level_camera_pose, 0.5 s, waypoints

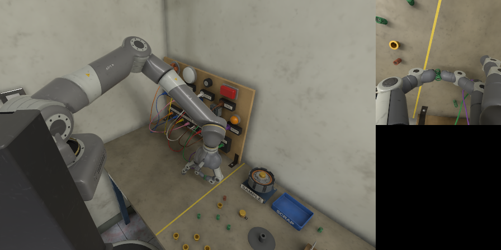R 77 726 614, -8 100 0, -81 -6 59, 8, tips 0 -17 157, 30 96 176, 0 14 160, -30 95 177. Base. Camera 798, 0 58 82, 100 0 0
R519681404492600500419494559008t500500500i500500500m500500500r500500500 B500500500

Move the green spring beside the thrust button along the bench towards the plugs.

R488684436500598519417489555000t500504498m500493497
